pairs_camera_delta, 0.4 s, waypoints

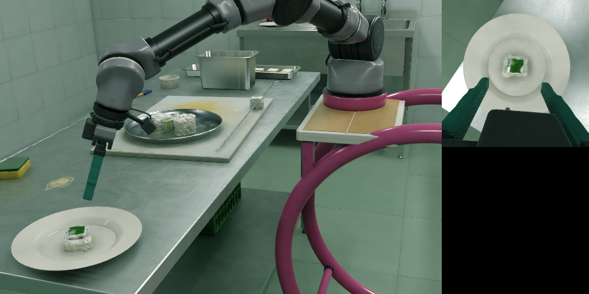R -267 77 1100, -31 91 28, -14 -33 93, 80. Camera 1436, -5 -94 -34

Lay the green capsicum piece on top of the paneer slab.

done
